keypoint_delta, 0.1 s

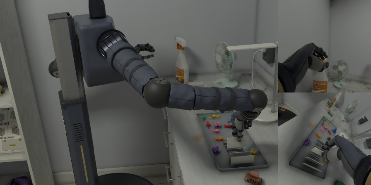R 313 662 1063, 0 100 0, -3 0 100, 0, tips 15 41 125, 24 53 126, 6 55 125, -10 40 60, -21 40 54. L 28 521 1758, 98 13 -16, -20 86 -48, 15, tips 15 -32 124, 21 -62 125, 4 -62 125, -13 -62 121, -28 -64 109. Base. Camera 753, -3 39 92, 100 8 0

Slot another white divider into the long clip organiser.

R495482537502500498502499507t501513495i499494498m500496498r500501499l500500499 L500500500499504499501496503t501500500m500500500l500500500 B500500500
